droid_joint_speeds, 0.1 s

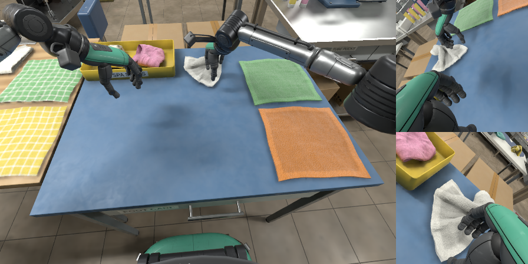R joints 83 26 -81 69 52 -59 44, 683 -103 856, -1 0 -100, 100 9 -1, 47, tips 15 16 125, 21 78 125, 4 78 126, -12 78 122, -28 80 109. L joints 65 53 -53 103 82 -67 -14, 534 156 924, 0 -1 -100, -58 81 -1, 46, tips 15 -17 124, 21 -78 125, 4 -77 125, -12 -78 121, -28 -81 109. Torso joints 226. Base. Head -5 47. Camera 140 -6 1265, 57 -5 -82, -8 -100 1

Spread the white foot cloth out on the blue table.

[-0.02, -0.03, 0.00, -0.06, 0.00, 0.03, -0.02, 0.52, 0.000, 0.015, 0.000, 0.001, -0.010, 0.003, 0.000, 0.000, 0.000, 0.000, 0.000, 0.000, 0.000, 0.000, 0.000, 0.00, 0.00, 0.00, 0.00, 0.00, 0.00, 0.00, 0.52, 0.000, 0.000, 0.000, 0.000, 0.000, 0.000, 0.000, 0.000, 0.000, 0.000, 0.000, 0.000, 0.000, 0.000, 0.000, 0.000, 0.000, 0.000, 0.00, 0.00, 0.00]
